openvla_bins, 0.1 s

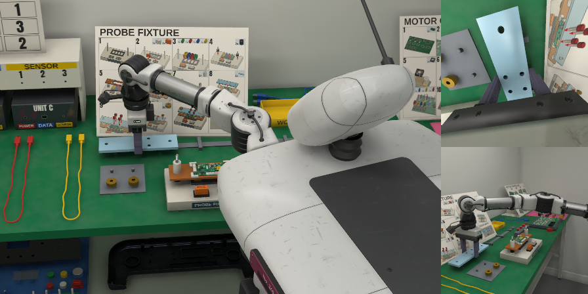R -222 -13 1976, -3 80 60, -12 -60 79, 57. Camera 1205, 3 -80 -60

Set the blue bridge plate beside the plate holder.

128 129 129 128 128 128 115
